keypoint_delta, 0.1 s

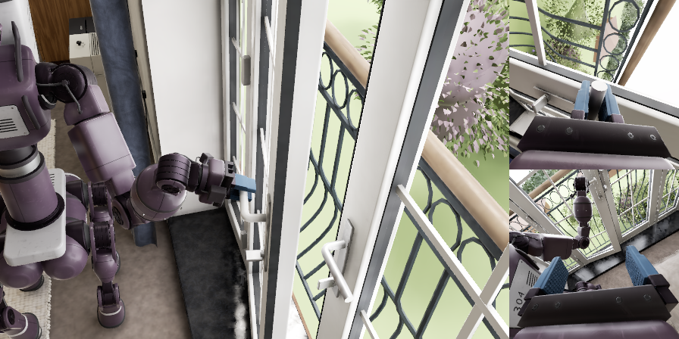R -729 683 762, 96 28 3, -4 24 -97, 94. L 4 766 812, 95 32 6, 32 -95 2, 17. Camera 1862, 2 66 75, 100 -2 0

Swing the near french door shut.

R500501500 L517497495493517508504483509
